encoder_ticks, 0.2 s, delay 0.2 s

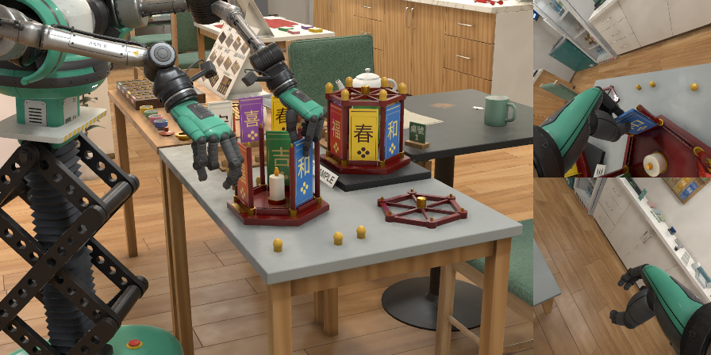R joints -21 107 14 105 65 -53 66, 511 -461 986, 2 -1 -100, 87 -50 2, 50, tips 15 14 124, 24 79 125, 6 80 125, -10 40 66, -22 39 59. L joints 104 5 -117 67 80 -42 52, 613 -72 922, -1 0 -100, -93 37 1, 0, tips 16 -35 124, 17 -52 126, 7 -44 64, -10 -43 57, -22 -42 52. Torso joints 276. Base. Camera 830 -1666 1398, -18 93 -32, 98 18 -3
1811,3262,2208,3247,2792,1447,2800,50,15,14,124,24,79,125,6,80,125,-10,40,66,-22,39,59,3226,2111,711,2811,2954,1572,2638,0,16,-35,124,17,-52,126,7,-44,64,-10,-43,57,-22,-42,52,276,0,0,2048

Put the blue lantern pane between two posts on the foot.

1812,3261,2208,3247,2792,1446,2800,51,15,13,124,24,79,125,6,80,125,-10,40,66,-21,39,59,3225,2110,710,2810,2953,1573,2639,4,16,-29,124,16,-60,127,7,-44,66,-10,-42,58,-21,-41,52,276,0,0,2048
